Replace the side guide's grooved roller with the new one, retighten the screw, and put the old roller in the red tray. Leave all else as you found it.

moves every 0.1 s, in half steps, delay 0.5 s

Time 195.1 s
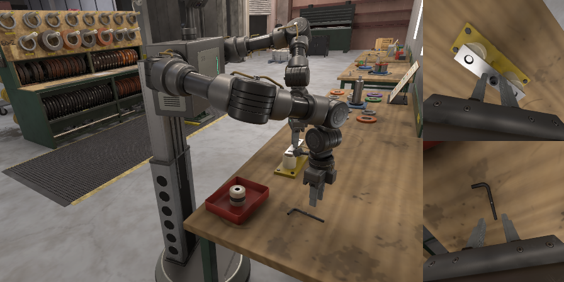C523 R579630422500600500569500572034e526539403 L587623513500600500508500600027e597511557

L500500500501380499500
L500498500501378499500
L499500501500378500500
L500500500499380499500
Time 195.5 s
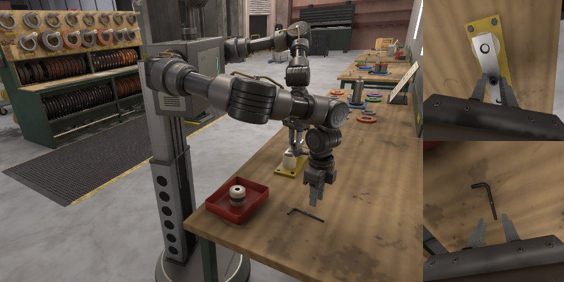C523 R579630422500600500569500572034e526539403 L587623513500600500441500581027e599516560

L500500500500380500500
L500500500500380500500
L500500500500380500500e503518508
L499500499501382499500
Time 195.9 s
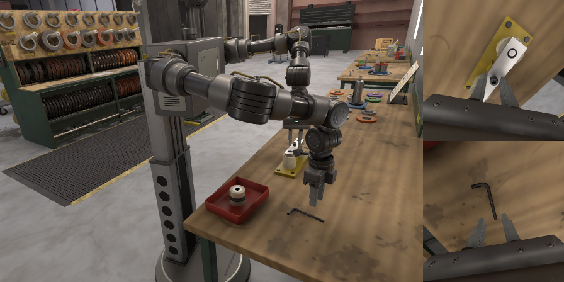C523 R579630422500600500569500572034e526539403 L587623513500600501401500511027e600520562

L499498501501382499500
Re501498501 L500498500500380500500e502514504
L499500501500380500500e501500501
L500500500500380500500
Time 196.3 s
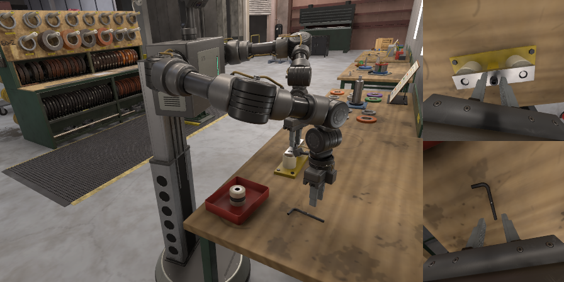C523 R579630422500600500569500572034e526539403 L587623513500600500426500433027e601525565

Re500504500 L500500500500378500500e500504500
L500500500500380500500e500494500
L500500500500380500500
Re500504500 L499500501500380500500e500504500
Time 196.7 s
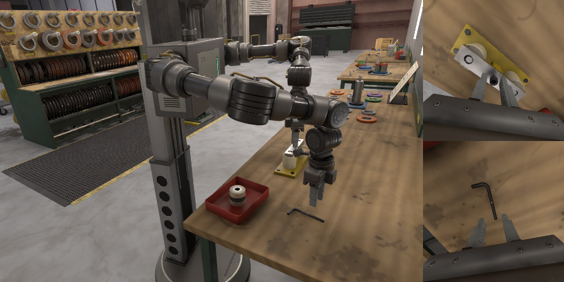C523 R579630422500600500569500572034e526540403 L587623513500600500499500400027e602529566

Re501492501 L500498500500380500500e499492499
L500500500500380500500
Re500494500 L500500500500380500500e500506500
Re500498500 L500500500500386500500e499496499
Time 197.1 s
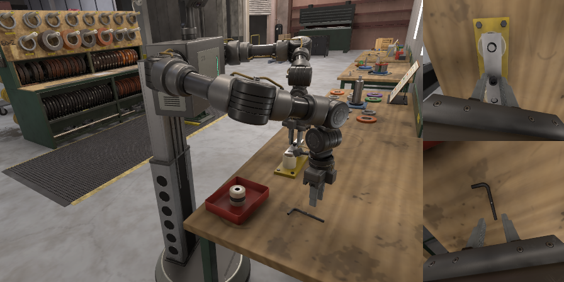C523 R579630422500600500569500572034e526540403 L587623513500600500566500425027e602528566

L500500500500418500500
L497500500500454500473
L499498501500480500500
L499500501500492500500
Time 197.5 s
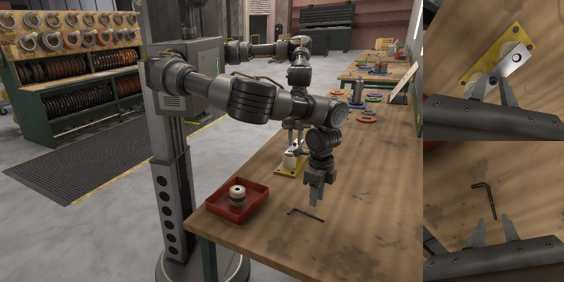C523 R579630422500600500569500572034e526539403 L587623513500600500600500509027e602528566

L500500500
hold
hold
hold
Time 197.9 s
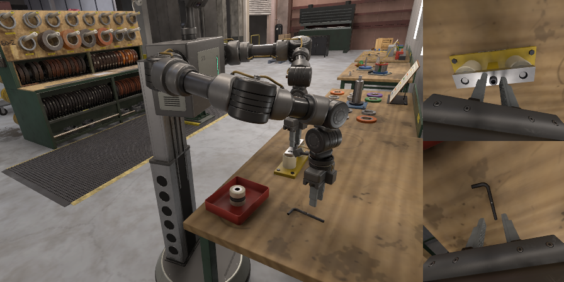C523 R579630422500600500569500572034e526539403 L587623513500600500579500561027e602528566

hold
L500500500500546500500
L500500500500592500500e497478492
L500500500500618500500
L500500500500620500500
L500500500500618500500e495478490
